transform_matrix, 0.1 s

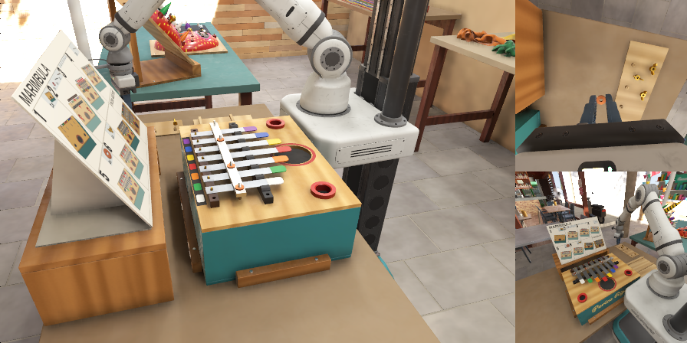R 632 -190 128, 1 0 -100, 22 -98 1, 17. Base. Camera 593 983 609, -27 -80 -53, -95 31 1
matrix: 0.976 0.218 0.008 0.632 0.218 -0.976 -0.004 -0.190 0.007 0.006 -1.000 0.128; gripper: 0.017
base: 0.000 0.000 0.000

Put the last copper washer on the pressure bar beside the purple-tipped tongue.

matrix: 0.976 0.217 0.000 0.594 0.217 -0.976 0.001 -0.142 0.001 -0.001 -1.000 0.160; gripper: 0.000
